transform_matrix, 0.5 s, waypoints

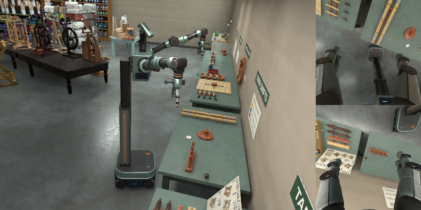R 263 -810 595, 0 0 -100, 0 100 0, 126, tips 0 -75 146, 12 74 147, -12 74 147. L 659 237 646, -1 0 -100, 0 -100 0, 126, tips 0 75 145, 12 -74 147, -12 -74 147. Base. Camera 46 -2079 1170, 8 90 -43, 100 -6 5
right matrix: -1.000 0.000 -0.003 0.263 0.000 1.000 -0.001 -0.810 0.003 -0.001 -1.000 0.595; gripper: 0.126; thumb: 0.000 -0.075 0.146; index: 0.012 0.074 0.147; middle: -0.012 0.074 0.147
left matrix: 1.000 0.000 -0.008 0.659 0.000 -1.000 0.000 0.237 -0.008 0.000 -1.000 0.646; gripper: 0.126; thumb: 0.000 0.075 0.145; index: 0.012 -0.074 0.147; middle: -0.012 -0.074 0.147
base: 0.000 0.000 0.000

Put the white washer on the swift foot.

right matrix: -1.000 0.000 0.000 0.262 0.000 1.000 -0.001 -0.812 0.000 -0.001 -1.000 0.595
left matrix: 1.000 0.000 -0.006 0.658 0.000 -1.000 0.002 0.236 -0.006 -0.002 -1.000 0.647
base: 0.020 -0.014 -0.241
